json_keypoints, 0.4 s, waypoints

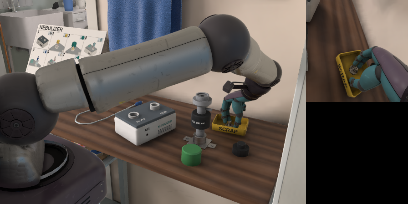R 690 -170 24, -1 0 -100, 64 76 -1, 33, tips 15 23 124, 24 71 126, 7 71 125, -10 40 65, -22 39 60. Base. Camera -189 -396 489, 78 47 -41, 51 -86 -1
{"arm": {"points": [690.9, -169.9, 144.0, 673.0, -190.1, 24.1, 707.0, -149.7, 23.9], "thumb": [14.6, 22.9, 124.3], "index": [23.6, 70.6, 125.6], "middle": [6.6, 70.7, 125.3], "ring": [-9.9, 40.2, 65.1], "little": [-21.6, 39.1, 59.8]}, "base": [0.0, 0.0, 0.000]}

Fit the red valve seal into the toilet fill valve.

{"arm": {"points": [689.6, -162.4, 186.0, 672.0, -182.0, 66.0, 707.5, -143.2, 66.0], "thumb": [14.6, 23.0, 124.3], "index": [23.7, 70.5, 125.2], "middle": [6.5, 71.2, 125.3], "ring": [-9.9, 40.2, 65.8], "little": [-21.4, 39.1, 59.9]}, "base": [-0.2, -0.1, 0.000]}
